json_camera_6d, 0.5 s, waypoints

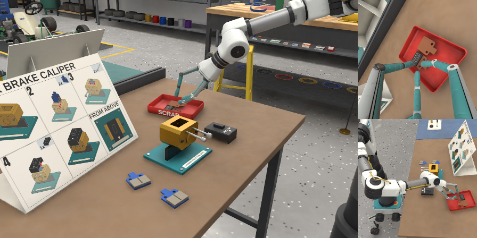R 7 -78 1195, -61 56 56, 69 73 3, 22, tips 0 -18 199, 16 9 199, -15 8 199. Base. Camera 527, 2 -90 -44
{"arm": {"position": [0.007, -0.078, 1.195], "rotation": [0.387, -0.401, 0.830, 0.687, 0.726, 0.030], "gripper": 0.022, "thumb": [0.000, -0.018, 0.199], "index": [0.016, 0.009, 0.199], "middle": [-0.015, 0.008, 0.199]}, "base": [0.000, 0.000, 0.000]}

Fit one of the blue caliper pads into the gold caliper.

{"arm": {"position": [0.007, -0.088, 1.190], "rotation": [0.386, -0.401, 0.831, 0.710, 0.705, 0.010], "gripper": 0.033, "thumb": [0.000, -0.026, 0.199], "index": [0.022, 0.013, 0.199], "middle": [-0.022, 0.013, 0.200]}, "base": [0.000, 0.000, 0.000]}
